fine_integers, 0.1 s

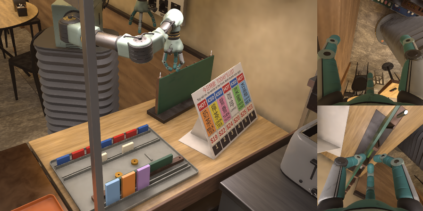R 509 -138 236, 10 -6 -99, -77 63 -12, 20, tips 0 -20 146, 14 10 144, -14 10 145. L 299 262 288, 0 0 -100, 0 -100 0, 142, tips 0 82 147, 71 -41 147, -71 -41 147. Base. Camera 525 -1626 974, -5 84 -54, 100 9 5
50946,-13754,23622,-13142,27781,-1566,1974,0,-2021,14616,1386,957,14428,-1356,951,14485,29861,26212,28814,31398,3,-32,14210,0,8200,14657,7109,-4105,14653,-7109,-4104,14653,0,0,0

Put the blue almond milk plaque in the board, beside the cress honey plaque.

50968,-13756,23625,-13143,27777,-1582,2475,0,-2121,14616,1786,1057,14628,-1756,1051,14585,29870,26205,28813,31404,4,-23,14210,0,8202,14656,7109,-4105,14653,-7109,-4104,14653,-2,4,2
